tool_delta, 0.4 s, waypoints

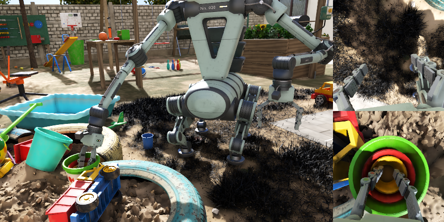R -359 514 889, -28 89 -35, -78 0 62, 47. L 415 358 895, 0 100 0, -92 0 39, 116. Camera 659, -1 29 96, 100 4 0

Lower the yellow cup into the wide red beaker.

R498500502500500500490 L500500500
